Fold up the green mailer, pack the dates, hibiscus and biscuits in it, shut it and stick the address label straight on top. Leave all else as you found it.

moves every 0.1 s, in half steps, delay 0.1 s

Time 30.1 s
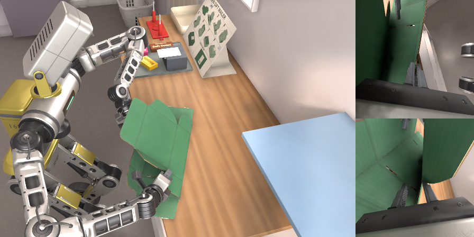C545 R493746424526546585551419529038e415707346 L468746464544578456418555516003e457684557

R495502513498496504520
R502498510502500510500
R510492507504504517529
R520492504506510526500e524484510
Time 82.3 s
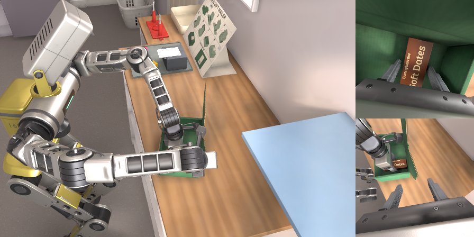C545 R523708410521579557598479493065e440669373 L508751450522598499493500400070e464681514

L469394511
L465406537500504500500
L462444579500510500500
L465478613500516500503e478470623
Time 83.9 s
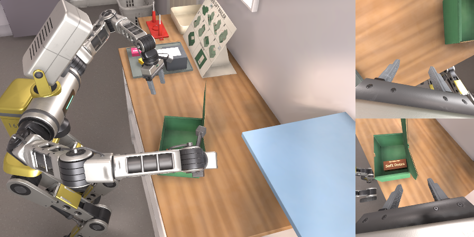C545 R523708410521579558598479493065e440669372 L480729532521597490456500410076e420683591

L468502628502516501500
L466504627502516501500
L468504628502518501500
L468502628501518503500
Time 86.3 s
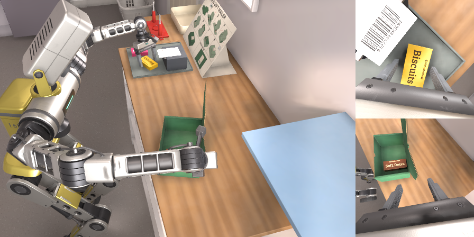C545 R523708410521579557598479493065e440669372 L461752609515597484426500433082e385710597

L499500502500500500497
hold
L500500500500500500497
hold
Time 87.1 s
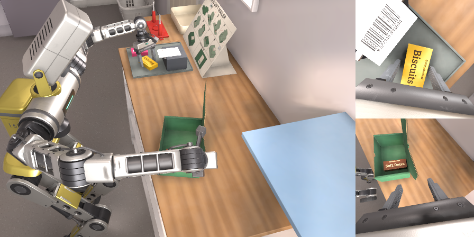C545 R523708410521579557598479493065e440669372 L461753609515597484426500433070e385710597

L500500500500500500497
hold
L500500500500500500497
hold
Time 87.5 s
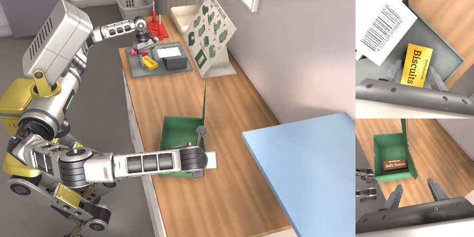C545 R523708410521579557598479493065e440669372 L461753609515597484426500433064e385710597

L500500500500500500497
hold
L500500500500500500497
hold
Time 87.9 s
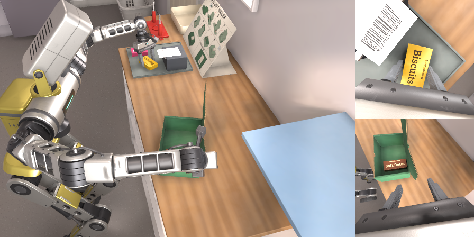C545 R523708410521579557598479493065e440669372 L461753609515597484426500433058e385710597

L500500500500500500497
hold
L500500500500500500497
hold
L500496500500500500497
L497480503
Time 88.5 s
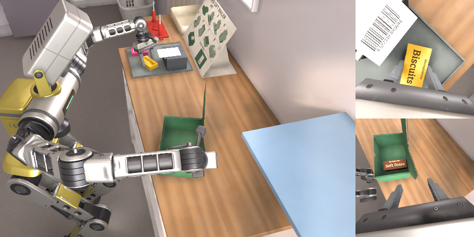C545 R523708410521579557598479493065e440669372 L461752609515597484426500433054e385710597

L493460506500500500497
L491438511
L490420513
L487412514
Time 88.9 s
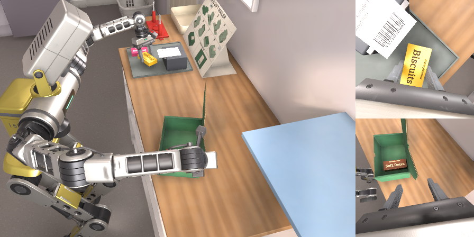C545 R523708410521579557598479493065e440669372 L460745611515597484426500433054e385709597

L487418514
L492450509
hold
hold
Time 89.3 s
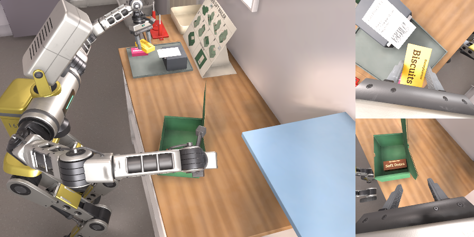C545 R523708410521579557598479493065e440669372 L458729613515597484426500433054e389706598

hold
L521498450500492500500
L542498401500484500500
L549498380500480500500e517496501
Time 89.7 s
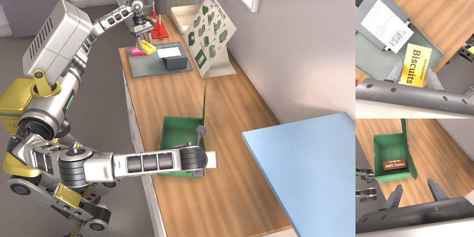C545 R523708410521579557598479493065e440669372 L461729606516597484429500430054e389706598

L546498381500478500500
L548498381498478499500
L549498379498478499500
L549498380498478499500
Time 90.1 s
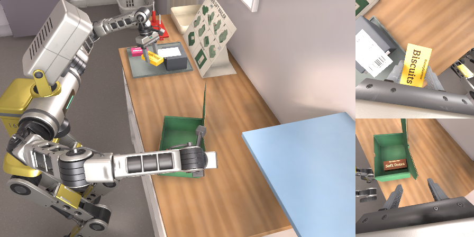C545 R523708410521579557598479493065e440669373 L472728578518598488442501419054e396700598

L546498381498478499500
L549498379498478499500
L549498379498480499500
L549498379500480500500e593440465
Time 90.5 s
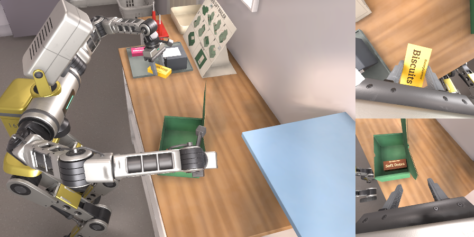C545 R523708410521579557598479493065e440669373 L482728552520597490455500411054e412690595

L548498381500478500500e593436455
L550496382498478499500e593440444
L550496382498478499500
L549498379499478497500
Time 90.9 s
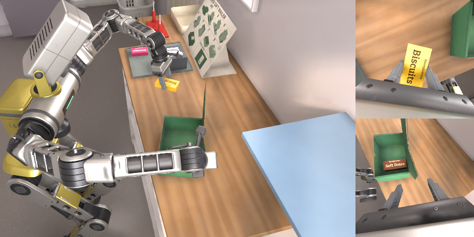C545 R523708410521579557598479493065e440669373 L493728527521598494470500405054e432678583

L549498379499480497500
L544498380498480499500
L539498377498480499500e570470395
L526500376501484498500
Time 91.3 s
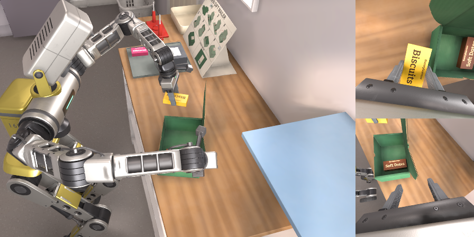C545 R523708410521579557598479493065e440669373 L502728501522598497485500401054e450671563

L516504374501490498500
L509510376498492499500
L512518385498492499500
L519544423
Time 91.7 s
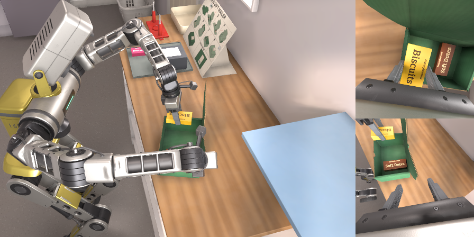C545 R523708410521579557598479493065e440669373 L504729478522598498492500400054e458669545

L526570465
L522586494
L514586502e513534490
L506570500e509528493
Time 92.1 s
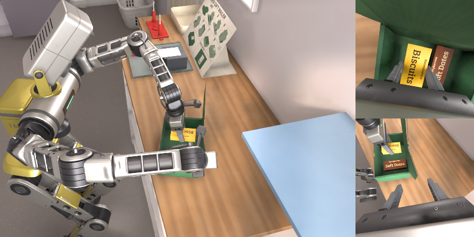C545 R523708410521579557598479493065e440669373 L509744471522598498493500400054e463676534

L502550501500498500500
L500528500
L500508500
hold
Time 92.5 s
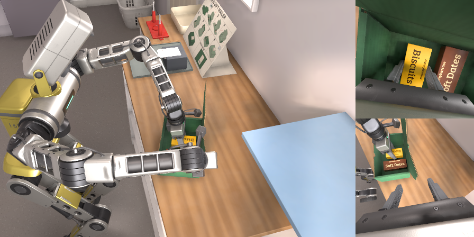C545 R523708410521579557598479493065e440669372 L509754471522598499494500400054e464681533

hold
L499500502500500500515
hold
hold
hold
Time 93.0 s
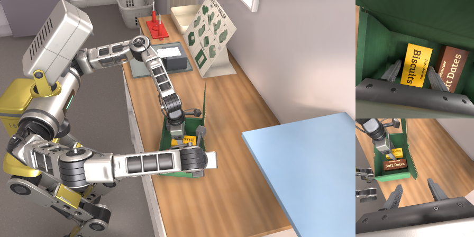C545 R523708410521579557598479493065e440669372 L509754471522598499494500400069e464681533

L496482500
L489452500
L480420500
L472396504
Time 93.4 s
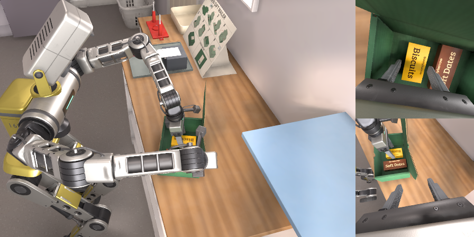C545 R523708410521579557598479493065e440669372 L507744471522597499494500400069e463676535

L466402529
L459432567500498500500
L456466599500496500503
L455488611500494500500e450490607
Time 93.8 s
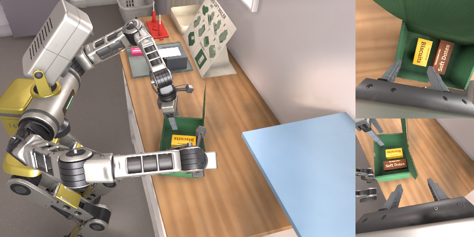C545 R523708410521579558598479493065e440669373 L498729483523597499495500400072e456668549

L456500618500494500500e442500606
L456504618501494503500e436512605
L456504620501494503500e429522600
L458504619502494501500e422530597
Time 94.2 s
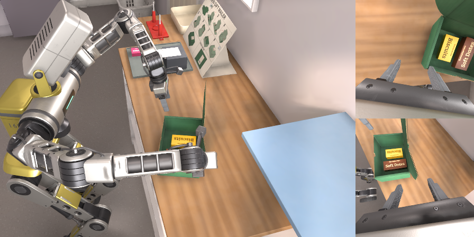C545 R523708410521579558598479493065e440669373 L489729508523597499499500400072e442670572

L458504619502494501503e414538590
L456504618
L456502620501496503500
L457502621501494503500
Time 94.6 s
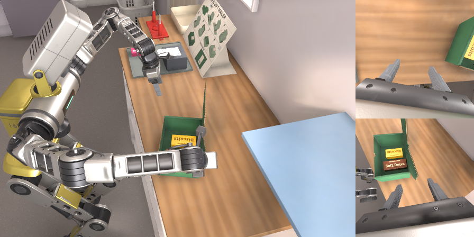C545 R523708410521579558598479493065e440669372 L480729534523597500503500400075e422681590

L458502619500494500500
L456504618500494500500
L456504620502494501500
L457502621502494501500
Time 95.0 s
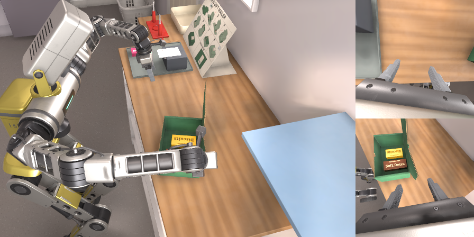C545 R523708410521579558598479493065e440669372 L472729556523597500507499400075e406693597

L457502621502494501503e428570500
L457502621502494501500
L457504621501494503500
L457504621501494503500e442516493
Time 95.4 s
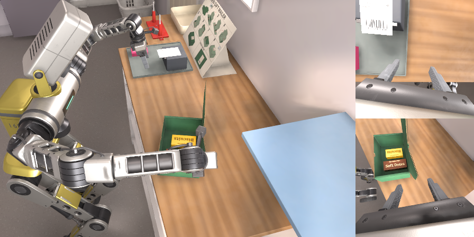C545 R523708410521579558598479493065e440669373 L462729581523597501511499401078e390708598

L457502621502494501500e444494494
L455502622502494501500e450482494
L457502623502494501500e457476495
L457502623502494501503e471478496
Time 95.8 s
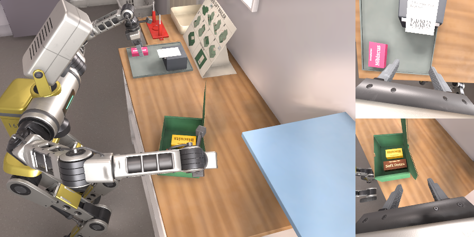C545 R523708410521579558598479493065e440669372 L453730606522597502515499401078e378709596

L458500619503494499500e487488499
L459500613502494501500e500494500
L469502589502496501500
L483502549
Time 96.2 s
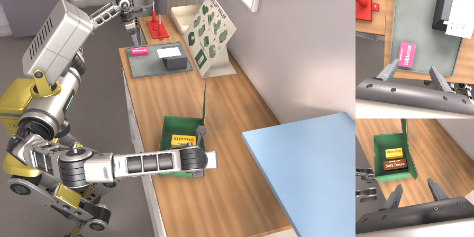C545 R523708410521579557598479493065e440668372 L444730632523597503519499402081e375705596

L494502519
L500500506
hold
hold
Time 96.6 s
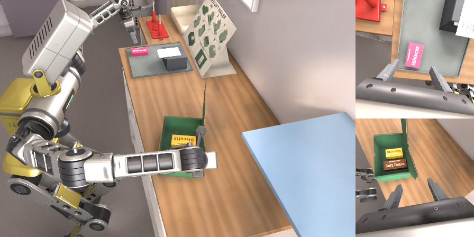C545 R523708410521579557598479493065e440668372 L443730634522597504519500402081e375705596

hold
L507532505
L514566508500498500500
L516582509
L517578505e502508501
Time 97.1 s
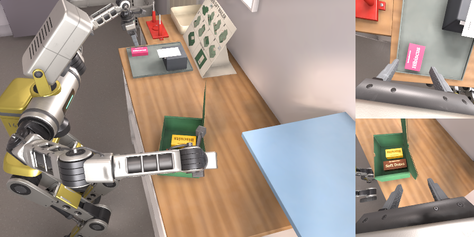C545 R523708410521579557598479493065e440668372 L445739636522597504520500402081e374705596

L514564504e502508501
L510546502e503510499
L504524500e502502501
L502508501
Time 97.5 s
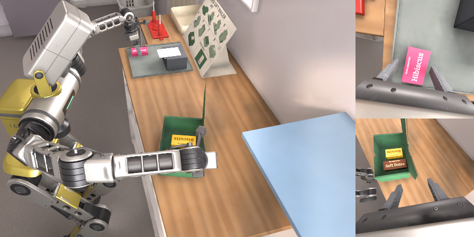C545 R523708410521579557598479493065e440669373 L447751636522598504520500402081e375707596

hold
hold
hold
L500500500500500500497
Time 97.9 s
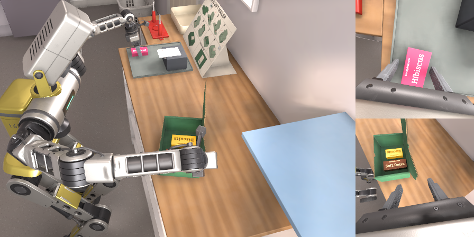C545 R523708410521579557598479493065e440669373 L447752636522597504520500402081e375707596

hold
hold
L500500500500500500497
hold
